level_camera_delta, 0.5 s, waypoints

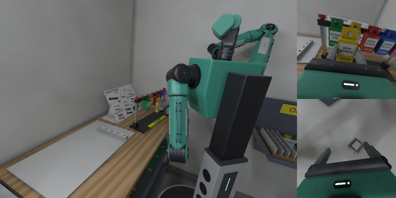R 614 57 1165, 69 58 44, -67 74 8, 110. L 120 407 1064, -84 5 54, 54 0 84, 55. Base. Camera 608, 3 31 95, 100 -9 0

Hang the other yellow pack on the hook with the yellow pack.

R500500499500500500500 L495478537504501505498 B500500500
